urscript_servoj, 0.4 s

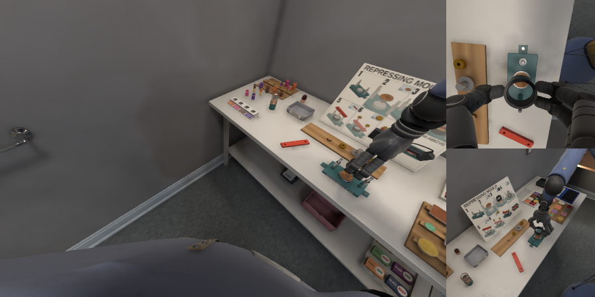R joints -36 123 36 135 -68 15 15, 535 -374 87, 1 0 -100, -80 60 -1, 51, tips 0 -39 165, 15 34 162, -15 35 162. Torso joints 535. Base. Camera 127 13 546, 61 18 -77, 27 -96 -1
servoj([-0.6219, 2.1490, 0.6365, 2.3553, -1.1918, 0.2559, 0.2567])
rq_move(169)
set_thumb([0.000, -0.039, 0.165])
set_index([0.015, 0.034, 0.162])
set_middle([-0.015, 0.035, 0.162])
set_torso([0.535])
set_base([0.000, 0.000, 0.0000])

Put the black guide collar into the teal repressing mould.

servoj([-0.6890, 2.1539, 0.6062, 2.3590, -1.1453, 0.1751, 0.2602])
rq_move(194)
set_thumb([0.000, -0.034, 0.164])
set_index([0.015, 0.032, 0.161])
set_middle([-0.015, 0.031, 0.161])
set_base([0.000, 0.000, -0.0006])
